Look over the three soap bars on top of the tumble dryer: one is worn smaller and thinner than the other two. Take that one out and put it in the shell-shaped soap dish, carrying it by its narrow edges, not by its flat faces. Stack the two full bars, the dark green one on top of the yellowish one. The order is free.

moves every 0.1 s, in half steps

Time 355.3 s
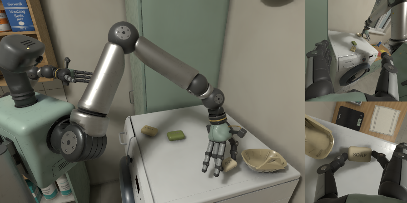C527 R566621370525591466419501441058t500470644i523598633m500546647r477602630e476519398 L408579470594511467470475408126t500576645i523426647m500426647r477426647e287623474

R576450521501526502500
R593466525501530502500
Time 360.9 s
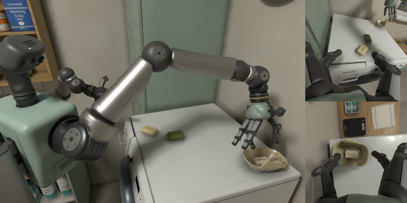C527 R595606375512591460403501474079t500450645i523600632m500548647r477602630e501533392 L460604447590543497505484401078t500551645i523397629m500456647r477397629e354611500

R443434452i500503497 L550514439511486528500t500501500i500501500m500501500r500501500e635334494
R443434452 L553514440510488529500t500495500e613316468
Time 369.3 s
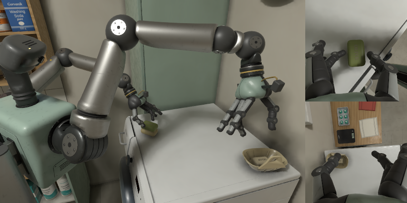C527 R573577356511591460403500475079t500451645i523603629m500548647r477602630e476514388 L489621434549578461439500421056t500538645i523417643m500464646r477413641e380551485

L461414499t500511500i500487491m500489500r500488491
L441416490i500487491
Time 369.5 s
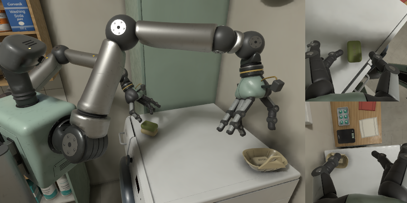C527 R573577356511591460403500475079t500451645i523603629m500548647r477602630e476514388 L486612435550578461439500421069t500544645i523408638m500457646r477407637e376547485

L424424484t500504500i500490492r500495496
L419430484r500496497
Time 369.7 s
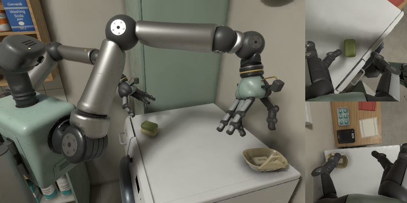C527 R573577356511591460403500475079t500451645i523603629m500548647r477602630e476514388 L478604433550578461439500421076t500548645i523400632m500454646r477404635e368542486

L426432487i500498498r500496497
L441442490i500496496
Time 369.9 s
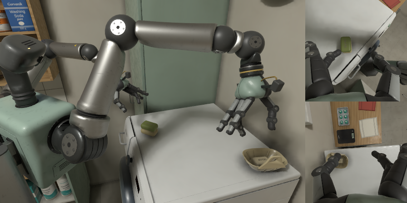C527 R573577356511591460403501475079t500451645i523603629m500548647r477602630e476514388 L470596432550578461439500421076t500548645i523402633m500454646r477401633e361539486

L458456492i500496496r500496496
L478476494500502500500
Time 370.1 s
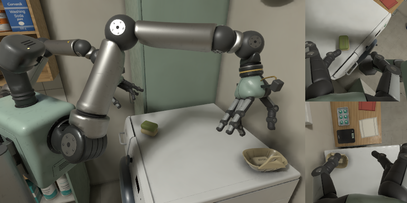C527 R572577356511591460403501475079t500451645i523603629m500548647r477602630e476514388 L465592431550578461439500421076t500548645i523401632m500454646r477401632e356538486

Lr500496496
Lr500497498
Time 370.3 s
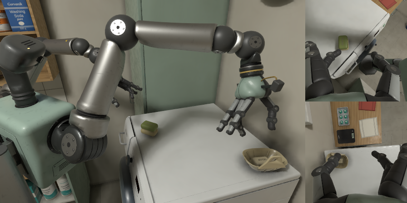C527 R573577356511591460403500475079t500451645i523603629m500548647r477602630e476514388 L465591431550578461438500421076t500548645i523402633m500454646r477401632e356537485

hold
Li500496496r500496497
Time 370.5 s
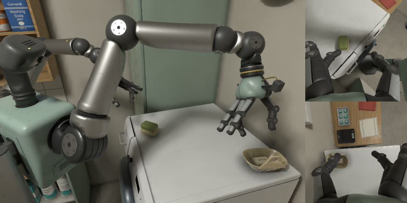C527 R573578356511591460403500475079t500451645i523603629m500548647r477602630e476514388 L465591431550578461438500421076t500548645i523402633m500454646r477399631e356537485

Lr500498498
hold
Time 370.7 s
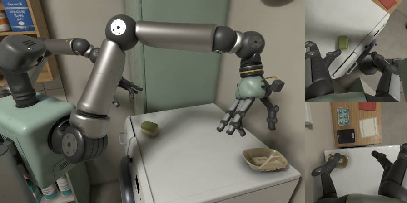C527 R573577356511591460403501475079t500451645i523603629m500548647r477602630e476514388 L465591431550578461438500421076t500548645i523402633m500454646r477398629e356537485

Lr500499499
Li500496496
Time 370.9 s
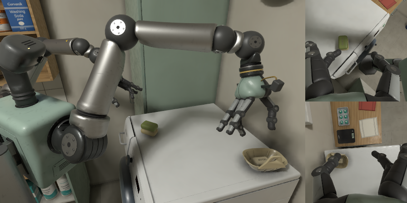C527 R573577356511591460403501475079t500451645i523603629m500548647r477602630e476514388 L465591431550578461438500421076t500548645i523402633m500454646r477399631e356537485

hold
hold
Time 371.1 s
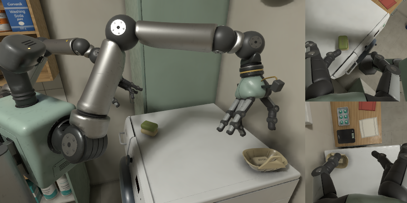C527 R573577356511591460403501475079t500451645i523603629m500548647r477602630e476514388 L465591431550578461438500421076t500548645i523402634m500454646r477399630e356537485

hold
Li500496496
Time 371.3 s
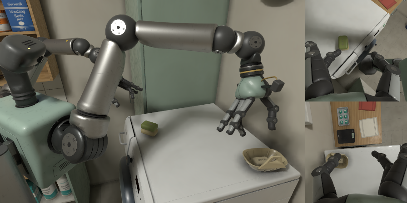C527 R573577356511591460403500475079t500451645i523603629m500548647r477602630e476514388 L465591431550578461438500421076t500548645i523402634m500454646r477398630e356537485

hold
hold
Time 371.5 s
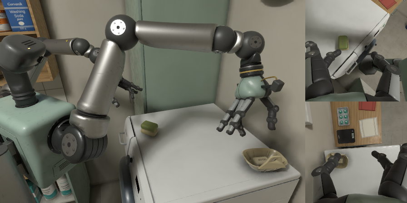C527 R573577356511591460403501475079t500451645i523603629m500548647r477602630e476514388 L465591431550578461438500421076t500548645i523403634m500454646r477398630e356537485

hold
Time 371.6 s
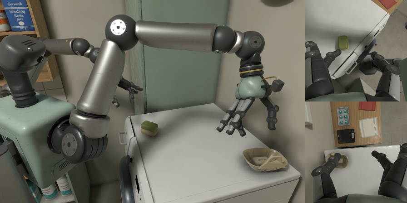C527 R573577356511591460403501475079t500451645i523603629m500548647r477602630e476514388 L465591431550578461438500421076t500548645i523403634m500454646r477398630e356537485

hold
Li500496497
hold
hold
Li500496496
hold
Li500496497
Li500497498
Li500496497
Li500499499
done
